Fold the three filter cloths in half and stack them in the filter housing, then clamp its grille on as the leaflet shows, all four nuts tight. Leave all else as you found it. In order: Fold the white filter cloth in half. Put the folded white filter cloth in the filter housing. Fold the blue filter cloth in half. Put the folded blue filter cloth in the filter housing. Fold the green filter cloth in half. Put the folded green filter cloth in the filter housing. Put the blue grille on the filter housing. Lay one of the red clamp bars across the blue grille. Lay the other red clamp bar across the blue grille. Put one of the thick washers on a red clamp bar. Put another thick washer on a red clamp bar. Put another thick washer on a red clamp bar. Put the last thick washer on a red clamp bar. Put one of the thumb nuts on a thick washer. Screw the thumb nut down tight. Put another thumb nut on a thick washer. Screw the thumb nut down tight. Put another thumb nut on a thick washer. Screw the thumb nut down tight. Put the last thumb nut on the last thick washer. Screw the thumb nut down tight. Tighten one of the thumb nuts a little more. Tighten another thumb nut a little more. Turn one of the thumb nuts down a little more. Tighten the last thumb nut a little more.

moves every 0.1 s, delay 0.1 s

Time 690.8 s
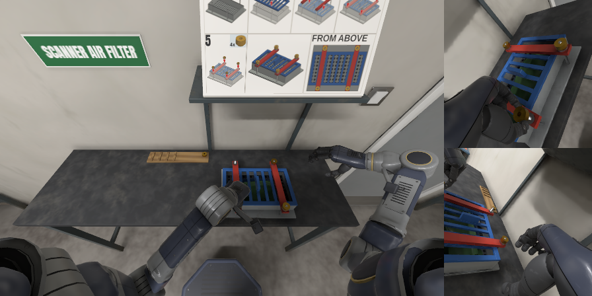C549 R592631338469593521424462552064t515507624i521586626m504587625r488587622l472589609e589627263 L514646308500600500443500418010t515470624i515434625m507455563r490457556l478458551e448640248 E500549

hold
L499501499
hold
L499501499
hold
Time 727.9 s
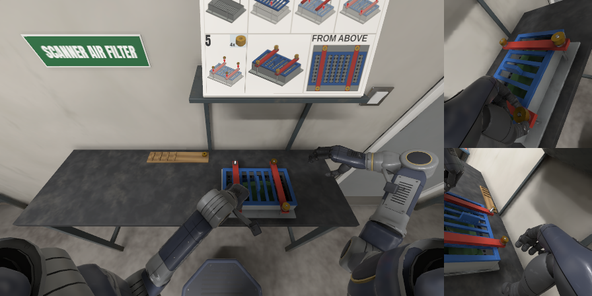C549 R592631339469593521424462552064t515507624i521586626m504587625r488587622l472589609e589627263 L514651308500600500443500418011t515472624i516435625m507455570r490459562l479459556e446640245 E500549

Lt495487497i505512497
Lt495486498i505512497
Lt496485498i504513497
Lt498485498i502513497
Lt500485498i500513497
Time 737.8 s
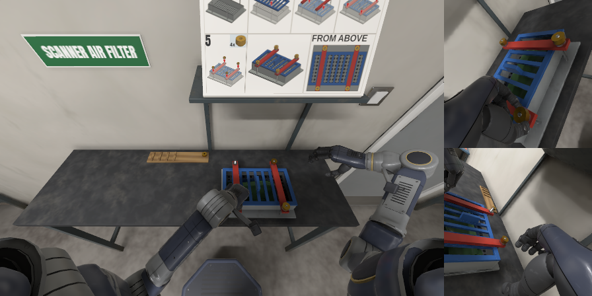C549 R592631339469593521424462552064t515507624i521586626m504587625r488587622l472589609e589627263 L514651308500600500443500418011t515472625i516435626m507455570r490459562l479459556e446640245 E500549

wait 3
Lt501489497i501510497
Lt501495499i501504499
Lt500502500i500498500
Lt500504500i500495500
hold
hold
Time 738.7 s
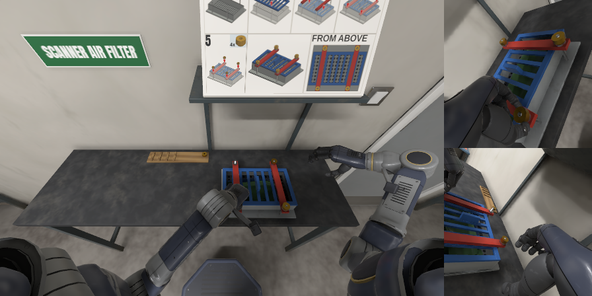C549 R592631339469593521424462552064t515507624i521586626m504587625r488587622l472589609e589627263 L514651308500600500443500418016t515475625i516432626m507455570r490459562l479459556e446640245 E500549

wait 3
Li499501500m500501503r500500502l500501501
Lm499501504l500502503
Lt500502500i500498500m499500502r500500502
Lt500505500i500495500m500500501r500500502l500500502
Li500496500m500500501
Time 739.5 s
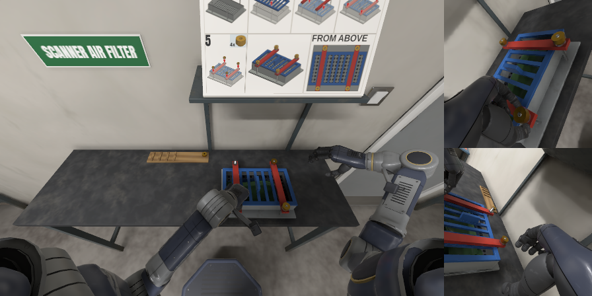C549 R592631338469593521424462552064t515507624i521586626m504587625r488587622l472589609e589627263 L514651308500600500443500418019t515477624i515429626m506456573r490459564l478461559e446640245 E500549

Lr500501501
Ll501500500
L499495499
L499490499
L499487499
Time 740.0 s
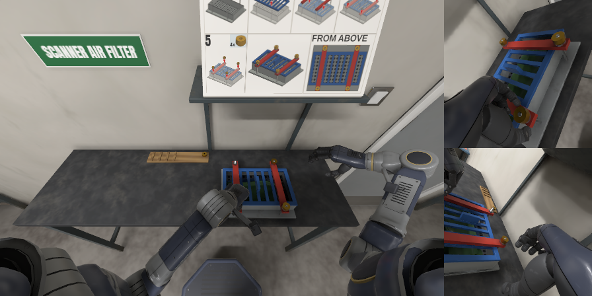C549 R592631338469593521424462552064t515507624i521586626m504587625r488587622l472589609e589627263 L514650308500600500443500418024t515481624i515426626m506456574r490460566l479461559e446640246 E500549

L499487499
L499487499
L499487499
L493491510500494500500
L486496524500487500500
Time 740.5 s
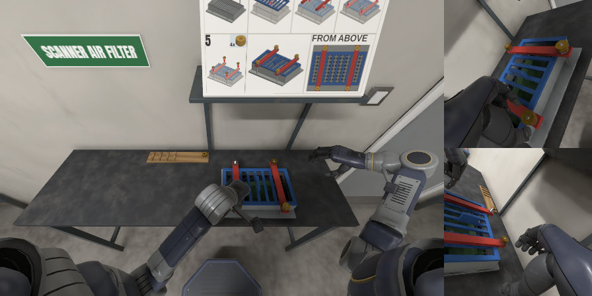C549 R592631338469593521424462552064t515507624i521586626m504587625r488587622l472589609e589627263 L513643309500600500444501417024t515481624i515426626m506456574r490460566l479461559e449639250 E500549

L481499531499483500500
L480500533500482500500
L480500533500482500500
L481499532500483500500
L481499532501483500500
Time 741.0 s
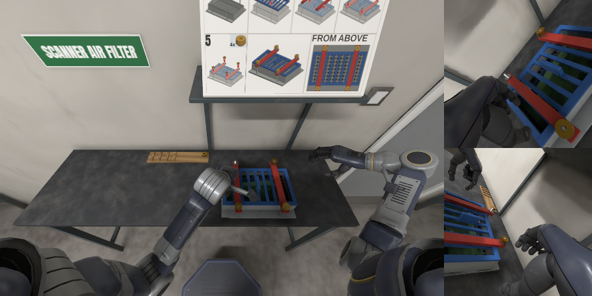C549 R592631338469593521424462552064t515507624i521586626m504587625r488587622l472589609e589627263 L505643324500600499470500405024t515481624i515426626m506456574r490460566l479461559e452639255 E500549

L481500532501482500500
L481500532500482500500
L481500532500483500500
L481503532501483500500
L482507532501483500500e510494514
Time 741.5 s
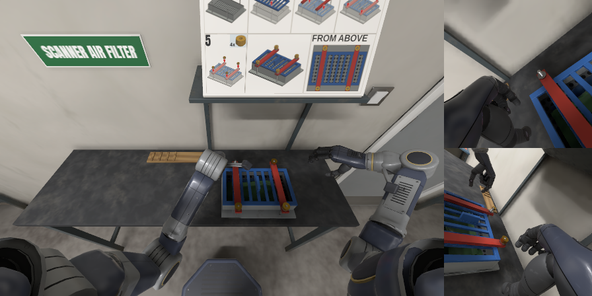C549 R592631338469593521424462552064t515507624i521586626m504587625r488587622l472589609e589627263 L494643342500600499502499400024t515481624i515426626m506456574r490460566l479461559e456636264 E500549

L482509532501483500500
L483509532501483500500
L482509533500483500500
L482510533500483500500
L482510533501483500500
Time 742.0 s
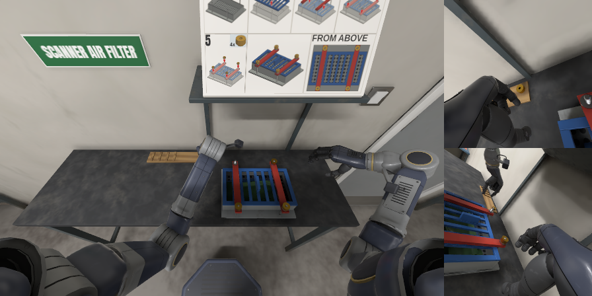C549 R592631338469593521424462552064t515507624i521586626m504587625r488587622l472589609e589627263 L484649362501600499537499407024t515481624i515426626m506456574r490460566l479461559e462631275 E500549

L483509532501483500500
L483509532501483500500
L483509532501484501500
L487511523501488501500
L493514512501493500500
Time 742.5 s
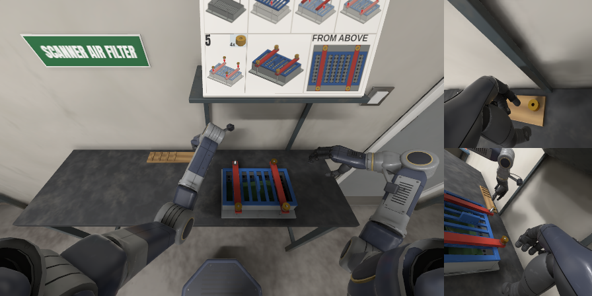C549 R592631338469593521424462552064t515507624i521586626m504587625r488587622l472589609e589627263 L475654380500600500564500423024t515481624i515426626m506456574r490460566l479461559e465622288 E500549

L497517506500496500500
L497516505500497500500
L497516505501498500500
L497516506501498500500
L498510504500498500500
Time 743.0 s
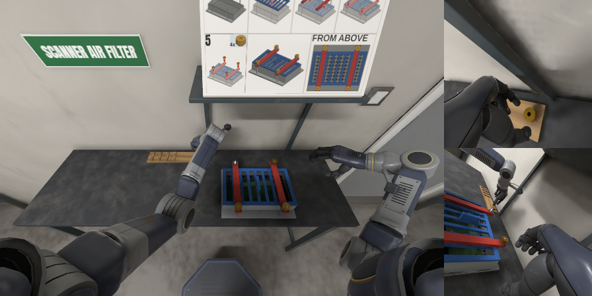C549 R592631338469593521424462552064t515507624i521586626m504587625r488587622l472589609e589627263 L473664384500600500569500427024t515481624i515426626m506456574r490460566l479461559e465620290 E500549

hold
L499500498
hold
hold
L499501499
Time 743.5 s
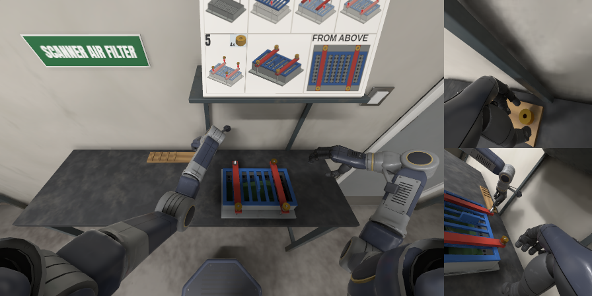C549 R592631338469593521424462552064t515507624i521586626m504587625r488587622l472589609e589627262 L473666385500600500570500429024t515481624i515426626m506456574r490460566l479461559e465619291 E500549

L499503499
L499504499
L499504499
L499504499501500499500
L499504499
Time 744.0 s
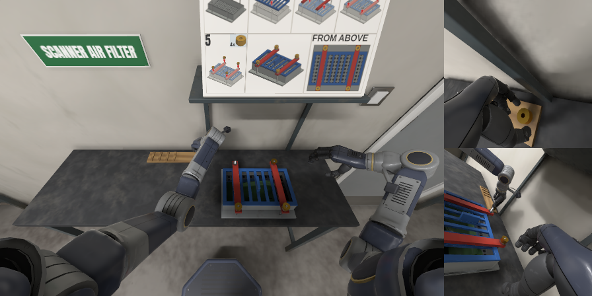C549 R592631338469593521424462552064t515507624i521586626m504587625r488587622l472589609e589627262 L473668385500600500570500429024t515481624i515426626m506456574r490460566l479461559e465620291 E500549

L499504498
L499504498
hold
L499500499
hold
